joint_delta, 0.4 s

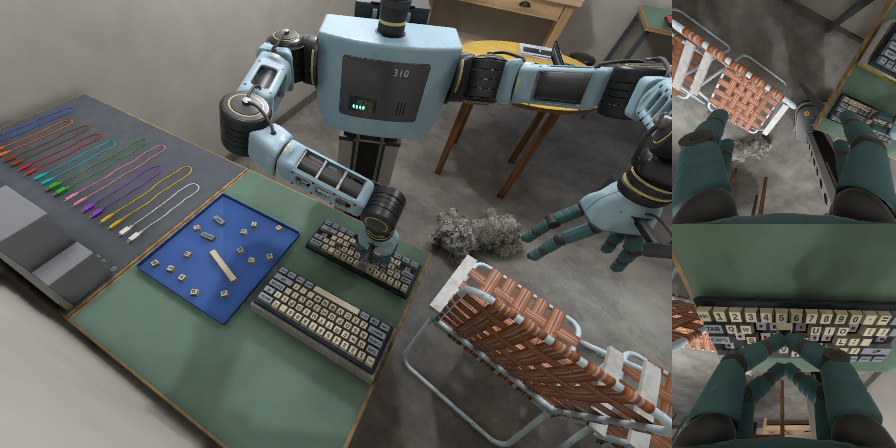R joints 88 9 -103 84 -75 76 1, 397 43 75, -25 8 -97, -34 -94 1, 0, tips 19 -6 131, 19 7 132, -19 5 131, -19 -5 131. L joints 119 58 -103 87 -76 102 -62, 497 342 298, 0 0 -100, 0 -100 0, 112, tips 19 66 131, 19 -66 131, -19 -66 131, -19 66 131. Torso joints 707. Base. Camera 834 -35 688, -64 -4 -77, -13 99 6

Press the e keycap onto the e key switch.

R482433502433497490520500t500516491i500475485m500477486r500523486 L500499500500501500501500 B500500500
